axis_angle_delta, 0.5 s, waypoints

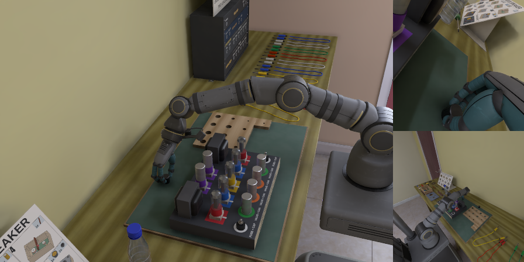R 627 207 29, 0 0 -100, 34 94 0, 16, tips 13 24 104, 18 51 105, 3 53 105. Base. Camera 194 988 781, 32 -77 -55, -94 -35 -5

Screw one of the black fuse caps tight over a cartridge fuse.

position: -2.1 1.2 6.8; rotation: 0.01 0.03 1.00 12.9; gripper: 0.1; thumb: 0.1 1.0 -0.3; index: 0.0 -0.6 -0.2; middle: 0.0 -0.4 -0.1
base: 0.0 0.0 0.0
